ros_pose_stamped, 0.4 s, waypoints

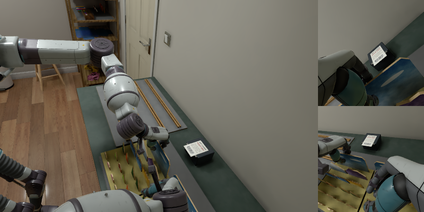R 747 -278 229, -53 39 -76, 82 46 -34, 19, tips 21 38 153, 30 78 154, 6 78 154. L 807 -14 144, 7 21 -97, -93 -34 -14, 20, tips 22 -38 153, 30 -78 155, 6 -78 154. Base. Camera 685 -618 881, 13 77 -62, 99 -10 9
right_pose: {position: {x: 0.7474, y: -0.2780, z: 0.2291}, orientation: {x: -0.522, y: -0.778, z: -0.014, w: 0.350}}
right_gripper: {position: 0.0195}
right_thumb: {thumb_x: 0.0214, thumb_y: 0.0381, thumb_z: 0.1531}
right_index: {index_x: 0.0297, index_y: 0.0781, index_z: 0.1544}
right_middle: {middle_x: 0.0060, middle_y: 0.0779, middle_z: 0.1543}
left_pose: {position: {x: 0.8072, y: -0.0143, z: 0.1444}, orientation: {x: -0.817, y: 0.566, z: 0.031, w: 0.108}}
left_gripper: {position: 0.0199}
left_thumb: {thumb_x: 0.0216, thumb_y: -0.0377, thumb_z: 0.1534}
left_index: {index_x: 0.0296, index_y: -0.0783, index_z: 0.1550}
left_middle: {middle_x: 0.0056, middle_y: -0.0777, middle_z: 0.1543}
base: {forward: 0.0000, left: 0.0000, turn_left: 0.000}

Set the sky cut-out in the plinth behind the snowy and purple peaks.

right_pose: {position: {x: 0.7474, y: -0.2781, z: 0.2290}, orientation: {x: -0.522, y: -0.778, z: -0.014, w: 0.350}}
right_gripper: {position: 0.0194}
right_thumb: {thumb_x: 0.0215, thumb_y: 0.0383, thumb_z: 0.1537}
right_index: {index_x: 0.0297, index_y: 0.0778, index_z: 0.1541}
right_middle: {middle_x: 0.0060, middle_y: 0.0783, middle_z: 0.1550}
left_pose: {position: {x: 0.8075, y: -0.0141, z: 0.2025}, orientation: {x: -0.817, y: 0.566, z: 0.031, w: 0.108}}
left_gripper: {position: 0.0200}
left_thumb: {thumb_x: 0.0217, thumb_y: -0.0379, thumb_z: 0.1534}
left_index: {index_x: 0.0296, index_y: -0.0777, index_z: 0.1550}
left_middle: {middle_x: 0.0056, middle_y: -0.0773, middle_z: 0.1544}
base: {forward: 0.0000, left: -0.0001, turn_left: 0.000}
